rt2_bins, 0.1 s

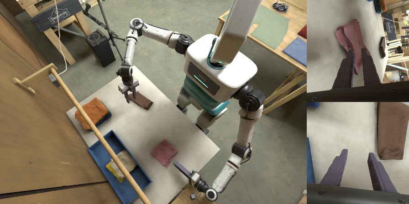R 460 -284 162, 17 17 -97, -98 0 -17, 45. L 489 231 55, 14 -93 -35, -9 -36 93, 16. Base. Camera 611 214 1152, -24 -35 -91, -78 62 -4

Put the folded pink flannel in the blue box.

0 128 128 128 128 128 128 166 128 131 128 128 128 128 223 128 128 128
